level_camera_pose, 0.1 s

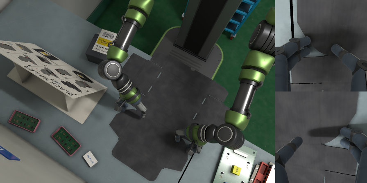R -6 981 244, 11 94 -31, -85 25 47, 72, tips 0 -45 146, 12 44 147, -12 45 147. L 202 989 110, -21 96 -17, -83 -9 55, 40, tips 0 29 145, 12 -28 147, -12 -28 147. Base. Camera 1812, 1 95 32, 100 -1 0
R499745311511594469415525547072t500500500i500500500m500500500 L550747278479596483417491555040t500500500i500500500m500500500 B500500500

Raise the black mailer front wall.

R503745311511594469415525547073i500501500 L548747282479596483417491555040
